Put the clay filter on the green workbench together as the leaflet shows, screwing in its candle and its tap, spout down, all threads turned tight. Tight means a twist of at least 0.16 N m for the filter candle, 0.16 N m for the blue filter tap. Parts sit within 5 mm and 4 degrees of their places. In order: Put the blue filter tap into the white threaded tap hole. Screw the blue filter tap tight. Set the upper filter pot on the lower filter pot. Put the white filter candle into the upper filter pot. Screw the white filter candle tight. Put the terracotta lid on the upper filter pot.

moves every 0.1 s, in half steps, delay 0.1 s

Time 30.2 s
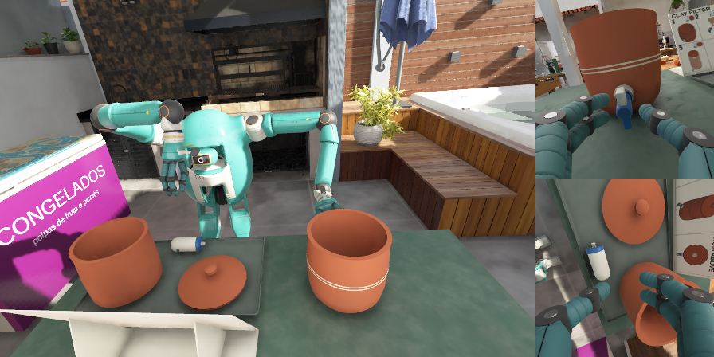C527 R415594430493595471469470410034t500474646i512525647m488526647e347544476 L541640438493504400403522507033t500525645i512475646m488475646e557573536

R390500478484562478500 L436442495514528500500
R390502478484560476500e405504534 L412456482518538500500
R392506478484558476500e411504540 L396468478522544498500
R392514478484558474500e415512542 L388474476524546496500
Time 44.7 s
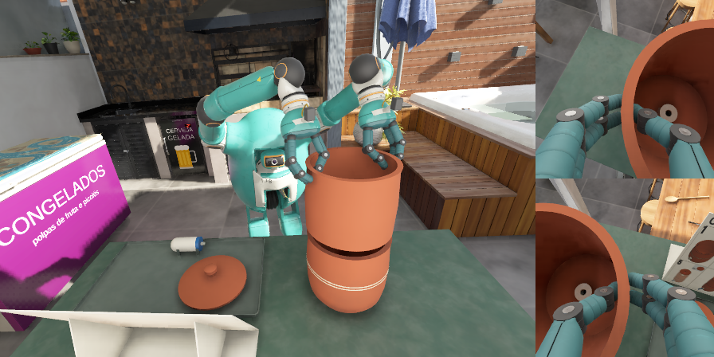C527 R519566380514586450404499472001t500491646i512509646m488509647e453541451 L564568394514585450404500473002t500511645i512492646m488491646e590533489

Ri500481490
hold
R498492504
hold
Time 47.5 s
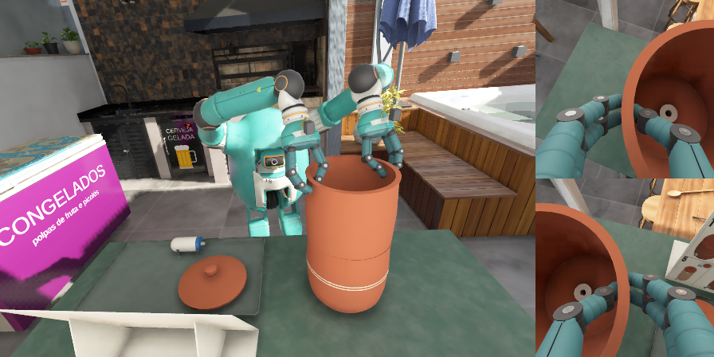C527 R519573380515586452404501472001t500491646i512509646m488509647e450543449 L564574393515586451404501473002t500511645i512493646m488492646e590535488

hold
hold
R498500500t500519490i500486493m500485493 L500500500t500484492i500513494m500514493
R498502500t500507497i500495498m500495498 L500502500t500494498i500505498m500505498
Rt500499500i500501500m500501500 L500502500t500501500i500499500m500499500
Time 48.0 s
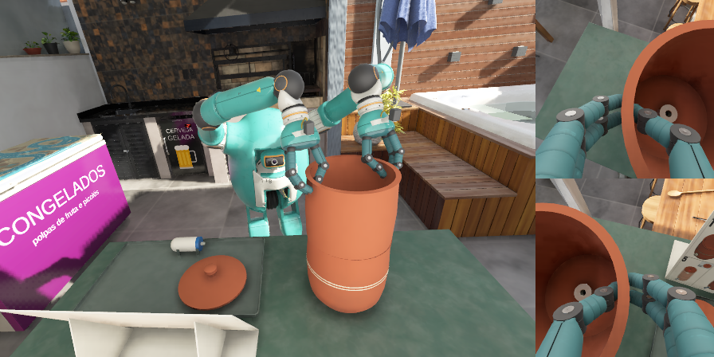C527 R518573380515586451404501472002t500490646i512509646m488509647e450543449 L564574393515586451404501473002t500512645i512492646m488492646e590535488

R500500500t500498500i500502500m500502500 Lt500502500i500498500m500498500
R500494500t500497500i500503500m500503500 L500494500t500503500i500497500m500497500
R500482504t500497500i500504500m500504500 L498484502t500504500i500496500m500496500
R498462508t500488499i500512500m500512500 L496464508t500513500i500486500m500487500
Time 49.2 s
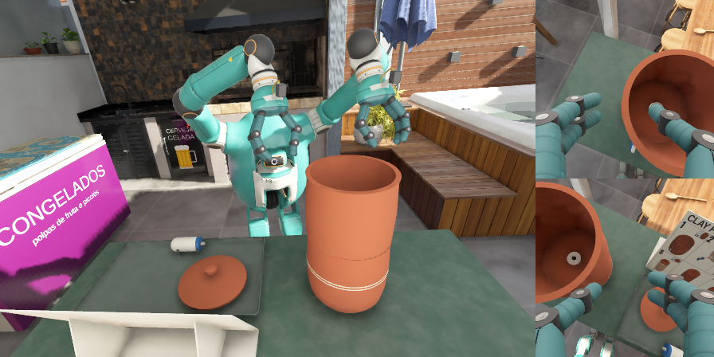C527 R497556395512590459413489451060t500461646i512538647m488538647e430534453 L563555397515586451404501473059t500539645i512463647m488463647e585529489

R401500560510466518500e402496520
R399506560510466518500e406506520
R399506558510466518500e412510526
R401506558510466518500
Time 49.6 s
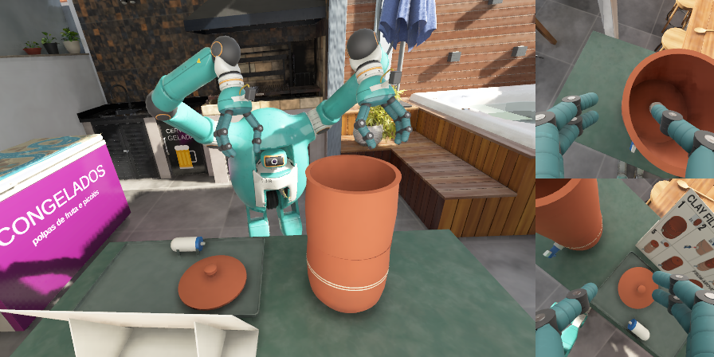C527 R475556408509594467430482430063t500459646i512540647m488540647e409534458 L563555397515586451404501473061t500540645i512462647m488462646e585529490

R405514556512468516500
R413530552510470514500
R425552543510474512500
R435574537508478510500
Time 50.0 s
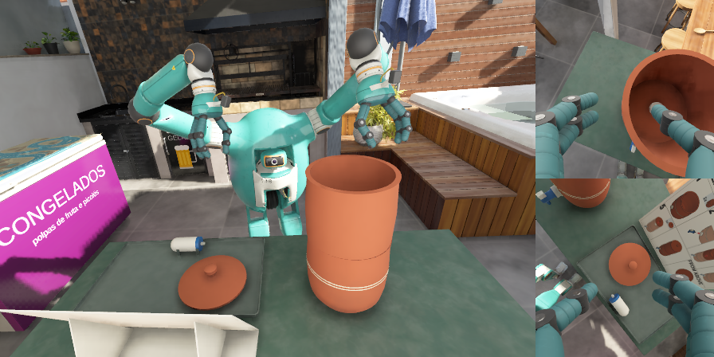C527 R455563419506597475450481416063t500459646i512540647m488540647e392540465 L563555397515586451404501473061t500540645i512462647m488462646e585529489

R443588533508480508500
R449594531508480506500
R451596529506482506500
R449598529506482506500
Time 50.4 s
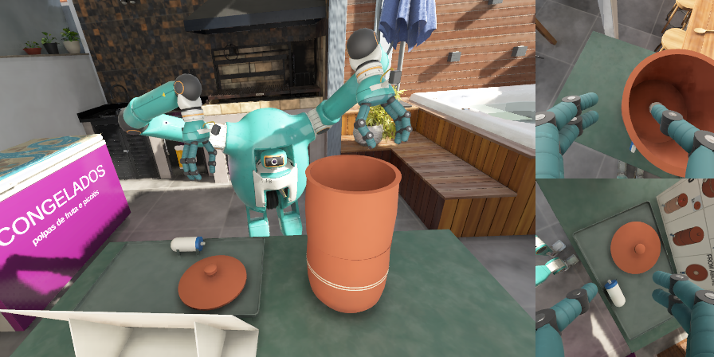C527 R444583425504598480464483408063t500459646i512540647m488540647e378549472 L563555397515586451404501473061t500540645i512462647m488462646e585529489

R447598531506482506500e451528549
R447598531506482506500e457522551
R449596531506482504500
R449596531506482504500
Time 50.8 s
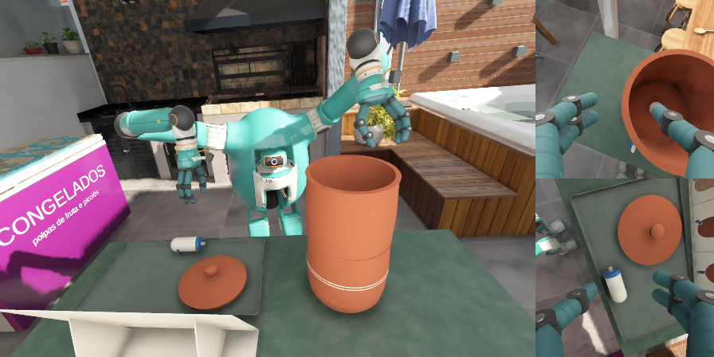C527 R432605432502599485478485404063t500459646i512540647m488540647e368554483 L563555397515586451404501473061t500540645i512462647m488462646e585529490

R449596529506482506500
R451592529506482506500
R454586527506484504500
R464568523504488502500
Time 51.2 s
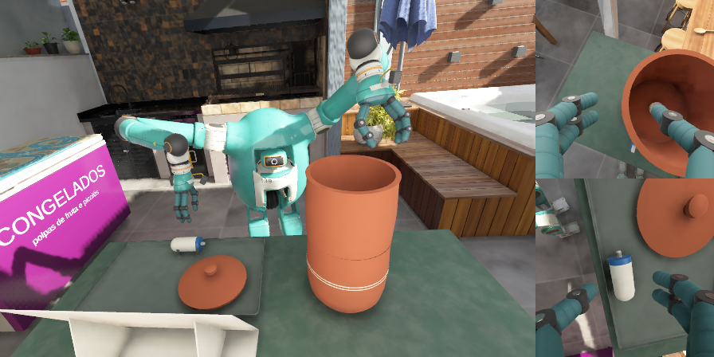C527 R421625438500599489491489401063t500459646i512540647m488540647e363558491 L563555397515586451404501473061t500540645i512462647m488462646e585529490

R474548516504490502500
R486526508
hold
hold
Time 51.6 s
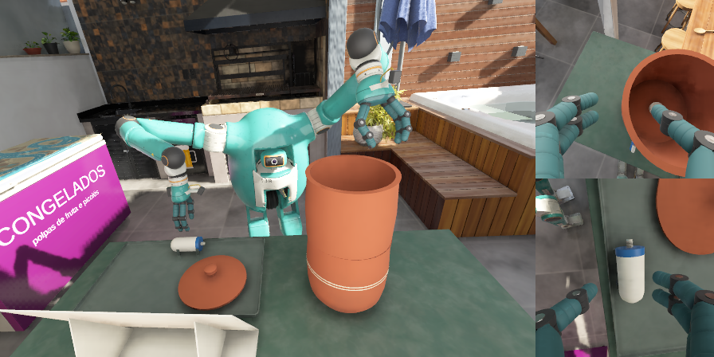C527 R418632440500600491496491400063t500459646i512540647m488540647e362559494 L563555397515586451404501473061t500540645i512462647m488462646e585529490

R500498500
hold
hold
R500500498 L500500498
R502502496 L502500498
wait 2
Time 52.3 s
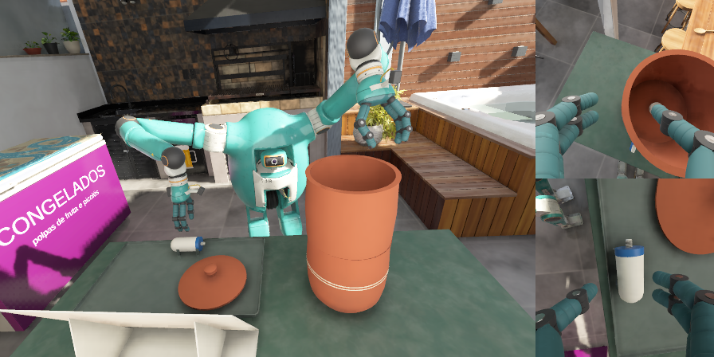C527 R418632440500600491495491401063t500459646i512540647m488540647e362559493 L563555396515586451404501473061t500540645i512462647m488462646e585529489

L500500500
hold
R500506498t500501500i500499500m500499500 L494498502502500502500
R498518494 L484494508504502504500
R496534490 L466488519508504510500
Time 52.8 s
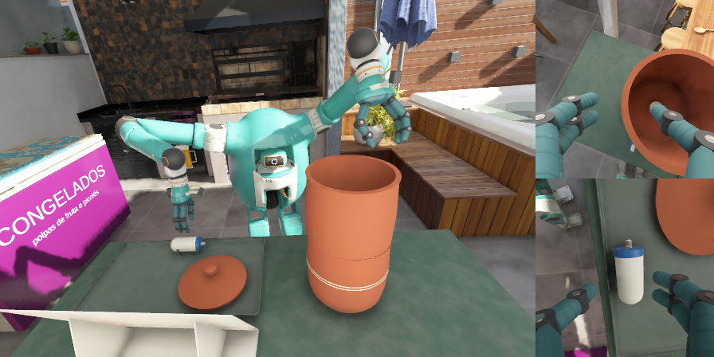C527 R418634439500600491495491401063t500460646i512539647m488540647e362559493 L562554397513587452404500473061t500540645i512462647m488462646e585529489

R496552488 L447482531514506518500e480488498
R496562486498498500500 L429478541520506524500e472488494
R496562488 L417474547522508528500e468488491
R496552492 L411470550525508530500
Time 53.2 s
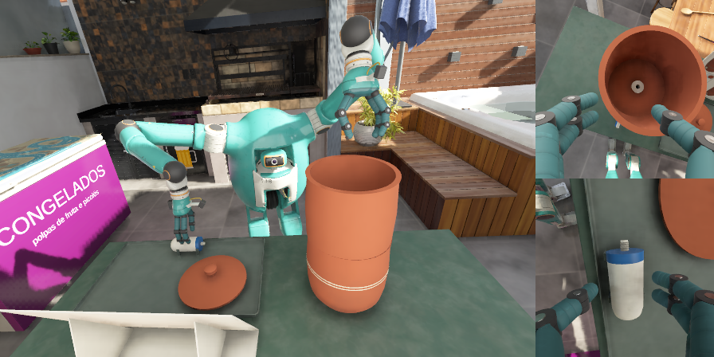C527 R417646437500600491496491401062t500460646i512539647m488539647e363562488 L547550406497593464403488477061t500540645i512462647m488462646e579527488

R498536496 L411472552527508530500
R500520498500500502500t500505500i500495500m500495500 L411474552527510532500
R500510500 L411474552527510532500
R500504500500500500500t500505500i500495500m500495500 L413474550525508530500
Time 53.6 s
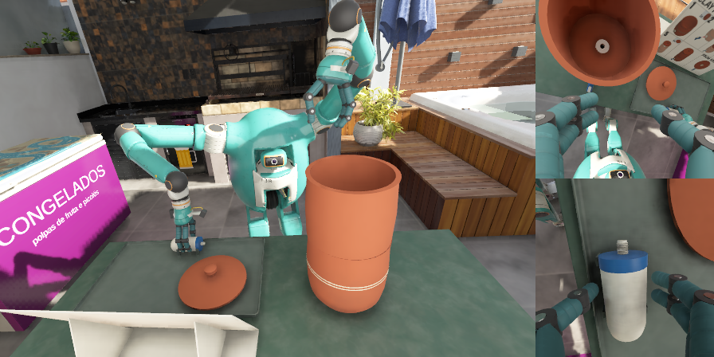C527 R417652436499600491496491400056t500463646i512536647m488536647e364564485 L527544418473595483407470479061t500540645i512462647m488461646e572526485

R500500500t500505500i500495500m500495500 L415474548524508528500
Rt500505500i500495500m500495500 L427478541522508524500
Rt500505500i500495500m500495500 L445484531516506518500
Rt500502500i500499500m500499500 L466490519510502512500
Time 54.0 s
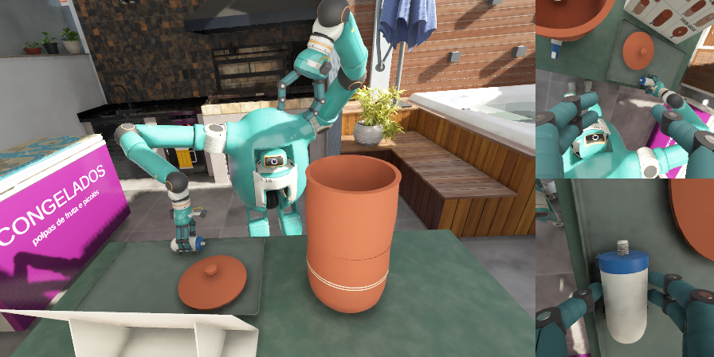C527 R417652436500600491496491400048t500467646i512533647m488532647e364564485 L510539427457590499412458478061t500540645i512462647m488461646e566527483

Rt500507498i500495499m500495499 L486496508
R500496500t500513497i500491498m500491498
R500488500t500517495i500487497m500488497
R502474500
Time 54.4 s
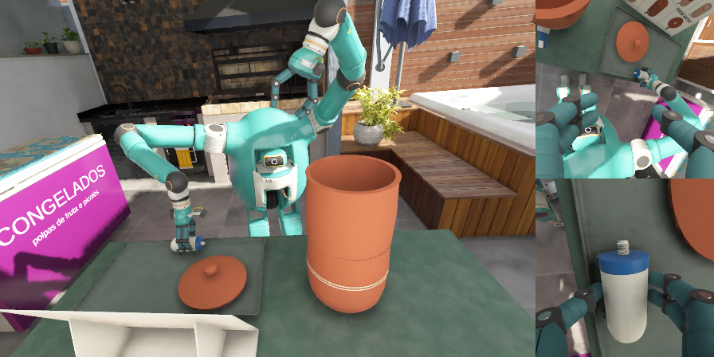C527 R417651436500600491496491401046t500469645i512532647m488532647e364564486 L509538428455589501413456477061t500540645i512462647m488461646e566527482

R502458502t500516496i500486497m500487497
R510444502498490498500
R522436500496476494500
R536430499492460490500
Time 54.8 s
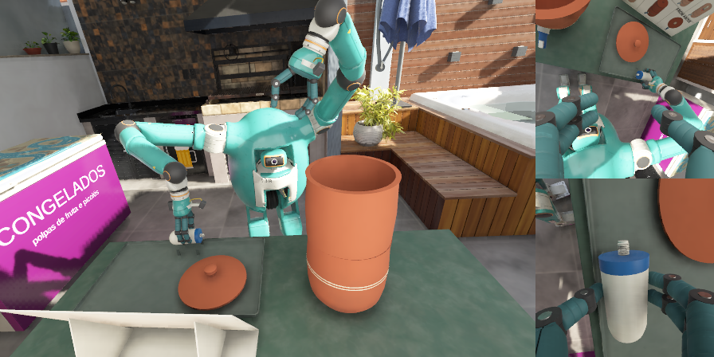C527 R419640436502599489505489401046t500469645i512532647m488532647e363561490 L509538428455589501413456477061t500540645i512462647m488461646e566527482

R552428495488442488500
R564426493482430486500
R570428493478424484500
R572426493474420486500
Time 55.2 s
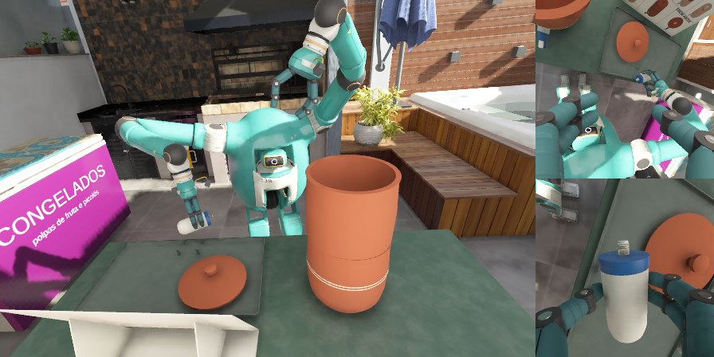C527 R433624435520596482549474417046t500469645i512532647m488532647e363558492 L509539428455589501413456477061t500540645i512462647m488461646e566527482

R572426493470422489500
R574426493466424489500
R574426493460424491500
R572428493456428493500
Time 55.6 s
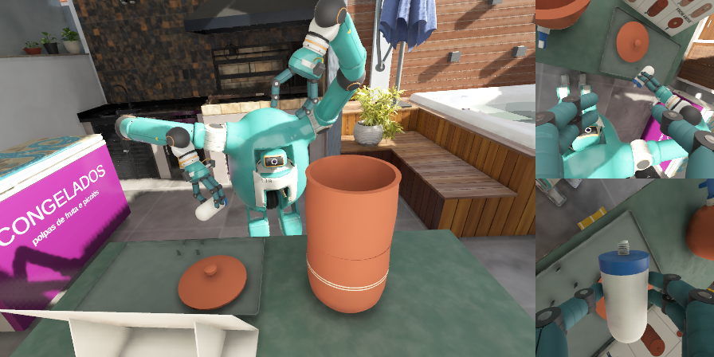C527 R449608434539588475582454465046t500469645i512532647m488532646e364557491 L509539428455589501413456477061t500540645i512462647m488461646e566527482

R572428493454430493500e510488488
R572428491450432495500 Le498494504
R574426491446434495500
R574428493442436497500
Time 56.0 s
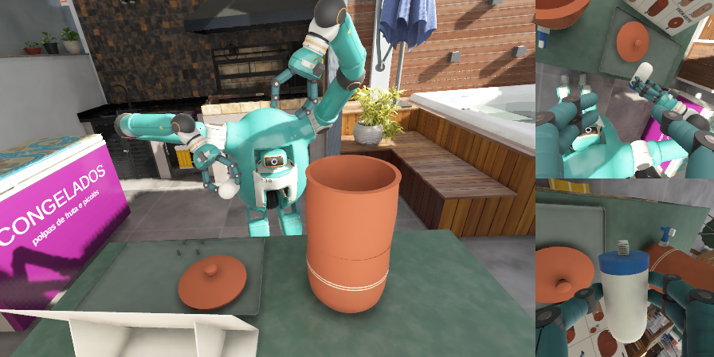C527 R465592432557576469582449528045t500469645i512532647m488532646e366555486 L509538428455589501413456477061t500540645i512462647m488461646e566526483

R572428493438440497500
R572428493436444499500
R572428493434448499500
R570430493434452499500
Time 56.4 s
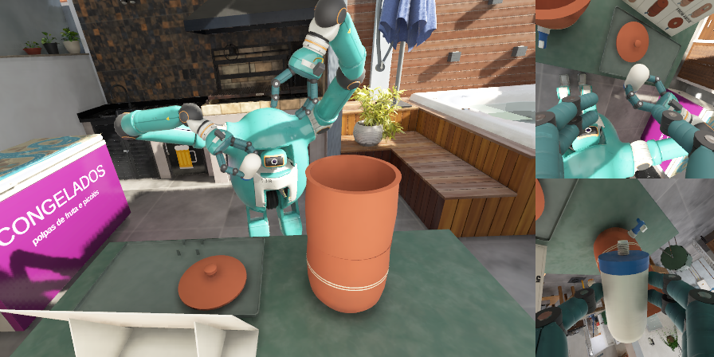C527 R481576430573559465558475577045t500469645i512532647m488532646e371554479 L509539428455589501413456477061t500540645i512462647m488461646e566526483

R566434493434458501500e525488470
R556446493444468501500e524490472
R542460495458476501500
R524476498474486500500
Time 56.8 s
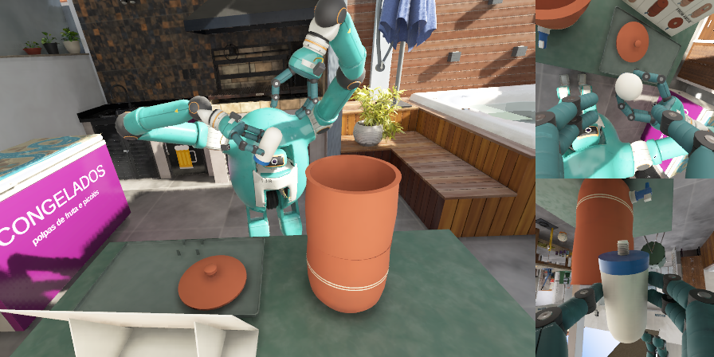C527 R494564429582545464535511593045t500469645i512532647m488532646e376552473 L509538428455589501413456477061t500540645i512462647m488461646e566526483

R508490498488494498500
R502496500
hold
hold
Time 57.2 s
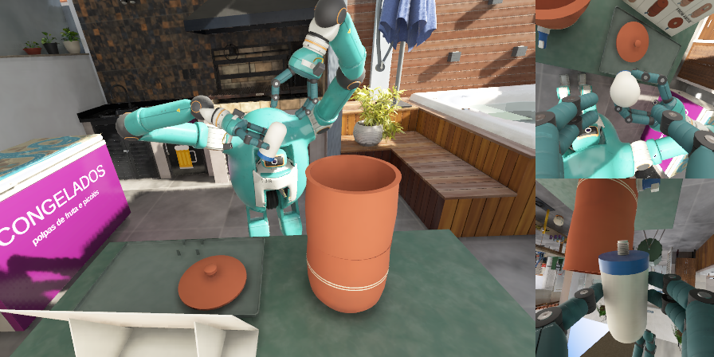C527 R495562429583542464533516593045t500469645i512532647m488532646e376552472 L509539428455589501413456477061t500540645i512462647m488461646e566526483

L496510500t500499500m500501500
L488524500502502502500
L480542500
L474552498502500504500
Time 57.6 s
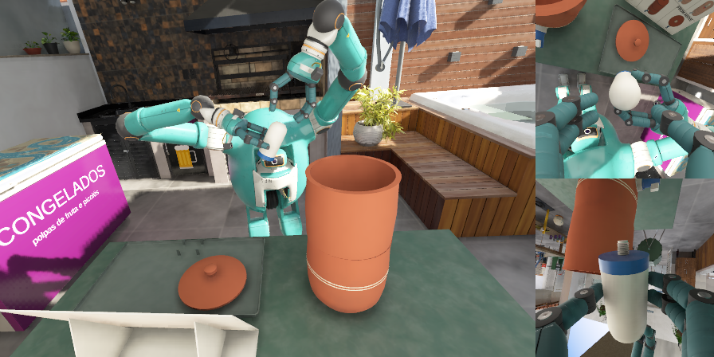C527 R495562429583542464533516593045t500469645i512532647m488532646e376552472 L506544428454589502413456478060t500539645i512462647m488462647e568528482

L474552500
L476544500
L484528502
L492516500t500496500i500504500m500504500
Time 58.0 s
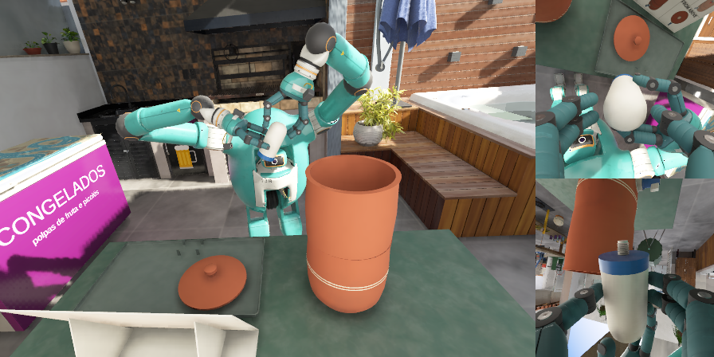C527 R495562429583542464533516593045t500469645i512532647m488532646e376552472 L501553428453588503414455477060t500539645i512462647m488462647e572532480

L496506500t500495500i500505500m500505500
L496504500t500495500i500505500m500505500
L498502500t500495500i500505500m500505500
Lt500495500i500505500m500505500
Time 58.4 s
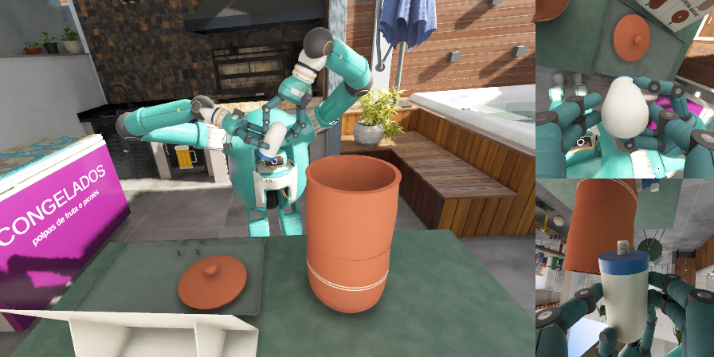C527 R495562429583542464533516593045t500469645i512532647m488532646e376552472 L501554428453588503414455477050t500534645i512466647m488467647e572532480

Lt500495500i500505500m500505500
Lt500501500i500505500m500505500
Lt500496499i500503499m500503499
Lt500486497i500509498m500509498
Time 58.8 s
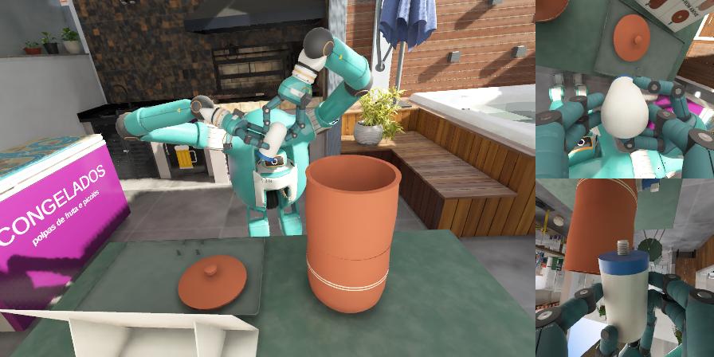C527 R495562429583542464533516593045t500469645i512532647m488532646e376552472 L501554428453588503414455477046t500533646i512470647m488470647e572532480

Lt500476493i500515496m500515496
Lt500474491i500517495m500517495
Li500519495m500519495
Lt500476492
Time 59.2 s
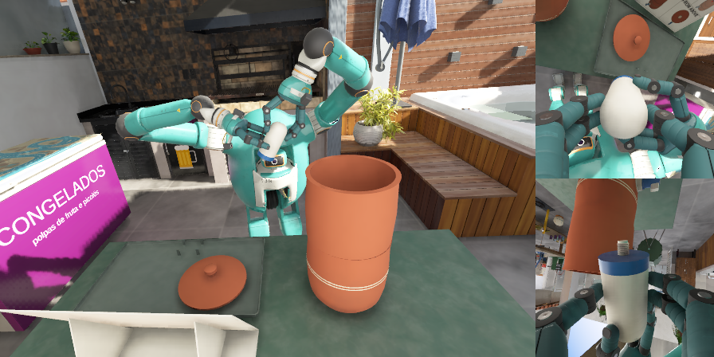C527 R495562429583542464533516593045t500469645i512532647m488532647e376552472 L501554428453588503414455477042t500530645i512470646m488471646e572532480

Rt500512497i500490498m500490498
R500500500t500504499i500496499m500497499
R502502498t500499500i500501500m500501500
Rt500498500i500502500m500502500
R500500500t500497500i500503500m500503500
R494498504t500496500i500504500m500504500
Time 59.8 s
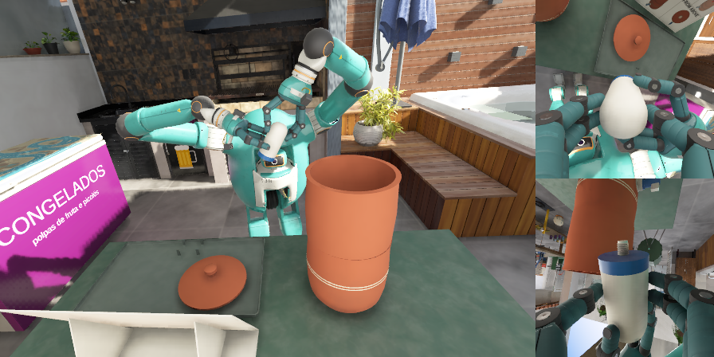C527 R496562429583542464533516593050t500467645i512534647m488534647e377552472 L501554428453588503414455477042t500530645i512470646m488471646e572532480

R484494508t500494500i500505500m500505500
R466494513i500503500m500503500
R452496519 L502498500
R442500523 L512492500498498496500
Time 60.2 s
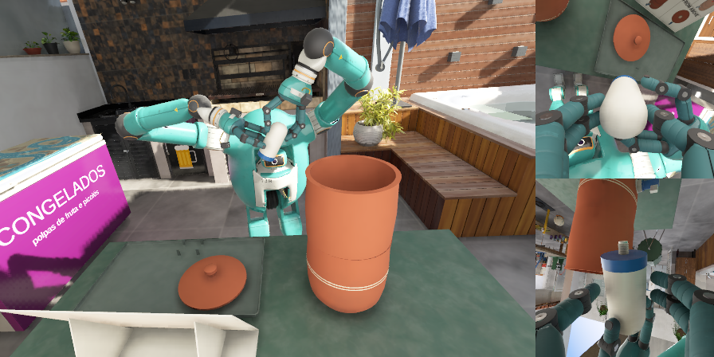C527 R490561431583542463533516593059t500462645i512538647m488538647e372553478 L501554428453588503414455477042t500530645i512470646m488471646e572532480

R444504521t500501500 L528484498494494492500
R458506515t500505500i500497500m500497500 L552472493490486488500e516472528
R476506508t500502500i500498500m500498500 L576462491488480484500
R490504504t500505500i500495500m500495500 L594450488484474478500
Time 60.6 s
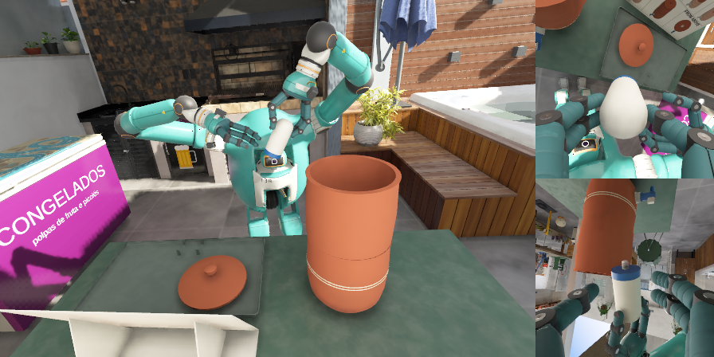C527 R480562434583542463533516593056t500463645i512537647m488537647e366554489 L509550427459591495413459473042t500530645i512470646m488471646e575527485

Rt500499500i500499500m500499500 L604448486482472476500
L606444486480470476500
R500498500i500501500m500501500 L604446488480470476500e515470542
L600448488478472478500e515472542
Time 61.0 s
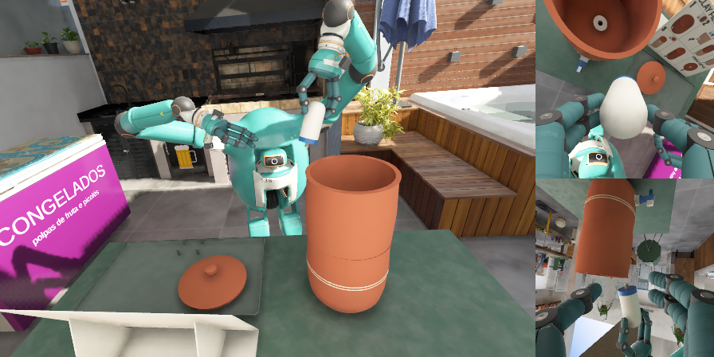C527 R479563435583542464533516593054t500464645i512535647m488535647e365554489 L532538423479594475414469460042t500530645i512470646m488471646e579521494

L594452488480474480500
L582456491482478484500
L566466491484482486500
L548476493488486490500
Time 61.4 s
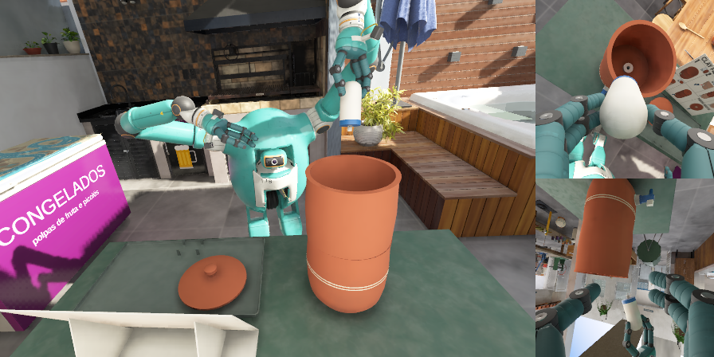C527 R479562435583542463533516593055t500463645i512535647m488535647e365555489 L551529421497591459418474449042t500530645i512470646m488471646e582518500

L530484495492490492500
L516490498
L506496500498498498500
L502498500
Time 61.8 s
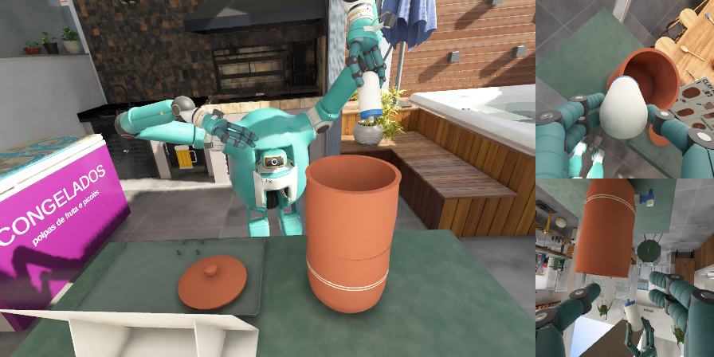C527 R479562435583542463533516593055t500463645i512535647m488535647e365555489 L558526420504589454420475445042t500530645i512470646m488471646e583517501

hold
hold
L498500500
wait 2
B502502495
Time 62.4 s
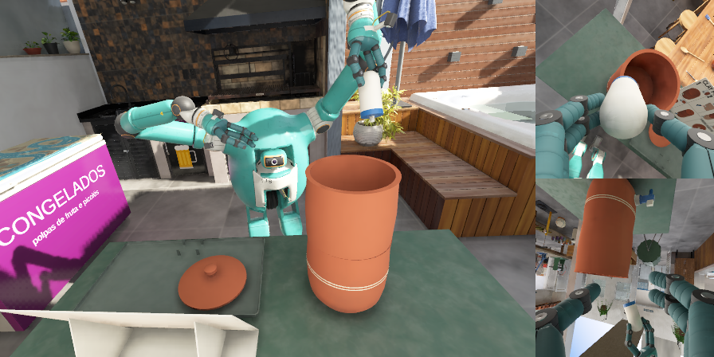C527 R479562435583542464533516593055t500463645i512535647m488535647e365555489 L558525419504589454420475445042t500530645i512470646m488471646e583517501

B509508482
B517515464
B525521449
B529524440
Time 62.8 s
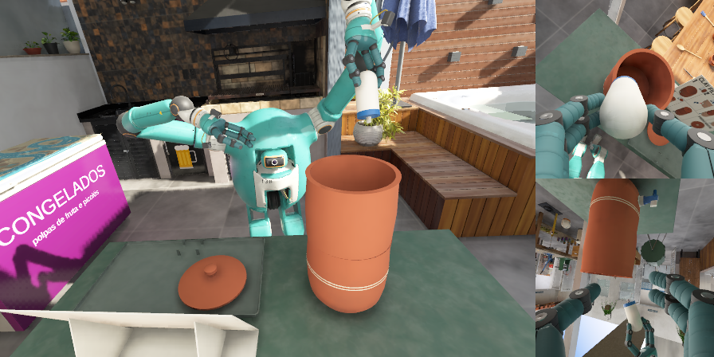C527 R476562433580542457540516590055t500463645i512535647m488535647e368555496 L553525412501589454417475451042t500530645i512470646m488471646e585517487

B530524440
B526521447
B519516460
B510509478
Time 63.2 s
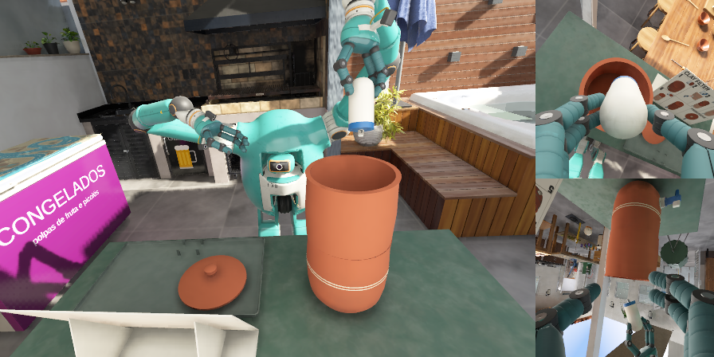C527 R470562425572542445554516582055t500463645i512535647m488535647e373555506 L543526391493589455410475465042t500530645i512470646m488471646e586517463

hold
hold
hold
hold
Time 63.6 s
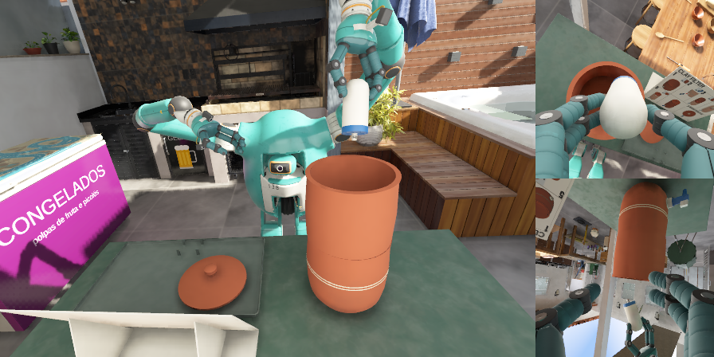C527 R469562425570542443556516581055t500463645i512535647m488535647e373554507 L540525390492589455409475468042t500530645i512470646m488471646e586517462

hold
hold
hold
hold
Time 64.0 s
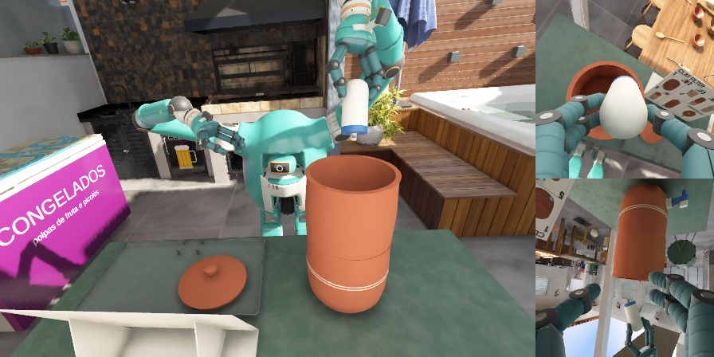C527 R469562425570542443556516581055t500463645i512535647m488535647e373555507 L541526390492589455409475467042t500530645i512470646m488471646e586517462

hold
L500502500
L502512500502500500500
L502528500506500500500
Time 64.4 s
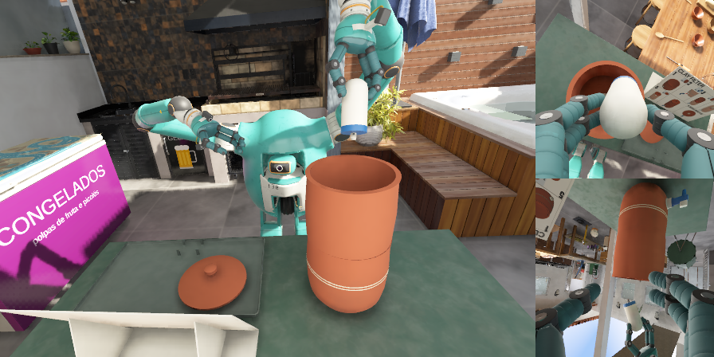C527 R469562425570542443556516581055t500463645i512535647m488535647e373555507 L541526390492589455409475467042t500530645i512470646m488471646e587518462

L502552500514500498500
L500574498522500496500
L498590496534500493500
L494596496544500493500
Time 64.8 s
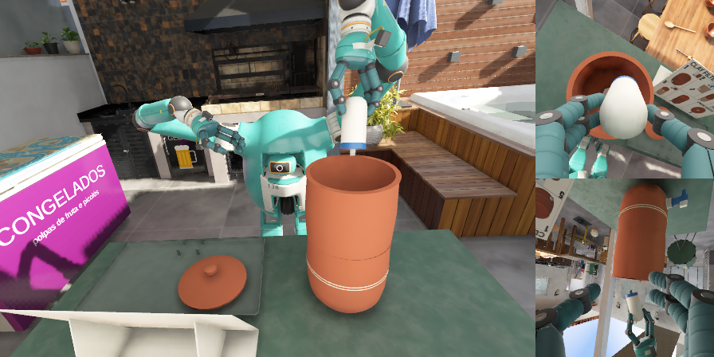C527 R469562425570542443556516581055t500463645i512535647m488535647e373555507 L541539390494594467408481465042t500530645i512470646m488471646e587523456

L492592496544500493500e461532459
L492588496538500493500
L494578498526500494500
L498570500514500496500
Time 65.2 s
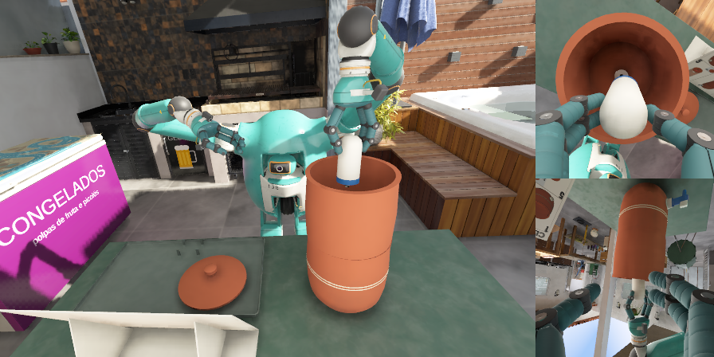C527 R469562425570542443556516581055t500463645i512535647m488535647e373555507 L540559390499600496408497461042t500530645i512470646m488471646e581530448

L500554502
L500540500
L500522500
L500512500
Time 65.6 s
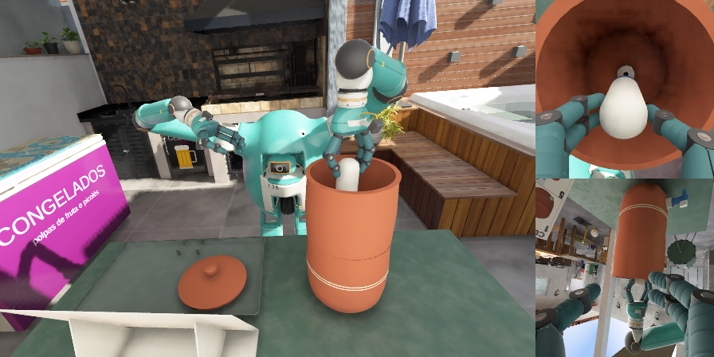C527 R469562425570542443556516581055t500463645i512535647m488535647e373555507 L539570390500600500408500461042t500530645i512470646m488471646e584534446

hold
hold
hold
L500502496
L500508494
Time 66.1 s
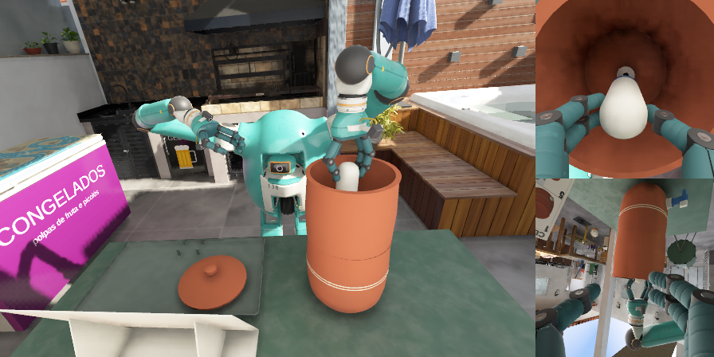C527 R469562425570542443556516581055t500463645i512535647m488535647e373555507 L540571390500600500408500461042t500530645i512470646m488471646e585534446

L502518488
L504522486500500498500
L504526486
L502526488
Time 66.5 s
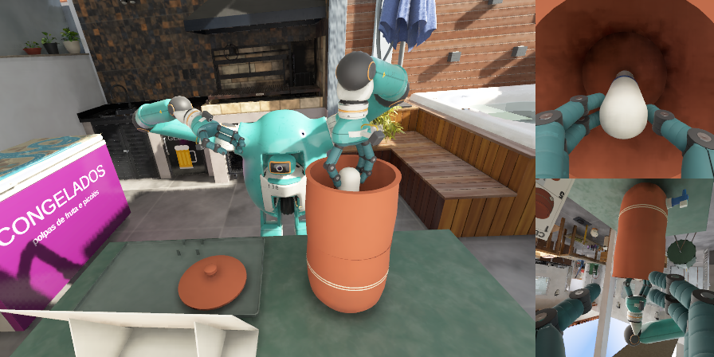C527 R469562425570542443556516581055t500463645i512535647m488535647e373555507 L540575387501600500408501461042t500530645i512470646m488471646e584536444

L502522494
L502516498
L502510500
L500508500
